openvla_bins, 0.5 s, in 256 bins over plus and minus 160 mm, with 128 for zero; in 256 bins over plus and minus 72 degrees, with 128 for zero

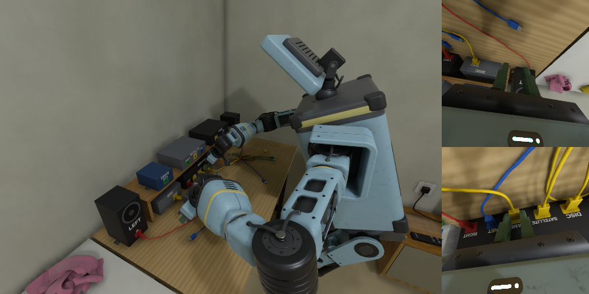R -77 116 1177, -44 65 62, -46 43 -78, 19. L -126 249 725, -43 65 62, -46 43 -77, 28. Base. Camera 706, -1 -88 -48

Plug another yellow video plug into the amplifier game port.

122 127 132 128 128 128 0 128 128 128 128 128 128 64 128 128 128
